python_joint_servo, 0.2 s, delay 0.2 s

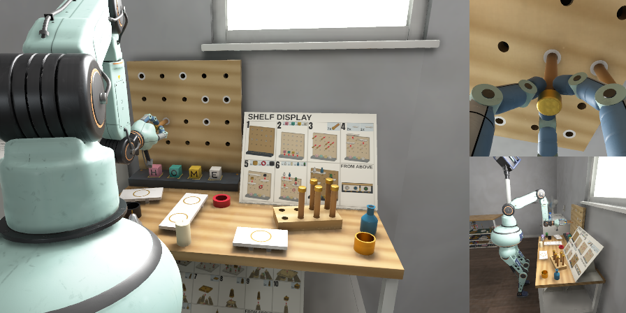R joints -18 57 113 22 -86 -75, 624 120 221, 100 -6 -1, 6 95 31, 9, tips 0 -10 145, 12 8 145, -12 7 146. Torso joints 301. Base. Camera -424 -311 502, 93 15 -33, 15 -99 -2
arm.servo_j([-0.318, 0.997, 1.974, 0.377, -1.508, -1.317])
arm.gripper.move(0.009)
arm.move_thumb(0.000, -0.010, 0.145)
arm.move_index(0.012, 0.008, 0.145)
arm.move_middle(-0.012, 0.007, 0.146)
torso.move(0.301)
base.move(0.000, 0.000, 0.000)

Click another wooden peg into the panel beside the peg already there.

arm.servo_j([-0.312, 1.003, 1.941, 0.371, -1.480, -1.326])
arm.gripper.move(0.020)
arm.move_thumb(0.000, 0.013, 0.130)
arm.move_index(-0.019, -0.008, 0.122)
arm.move_middle(0.018, -0.010, 0.121)
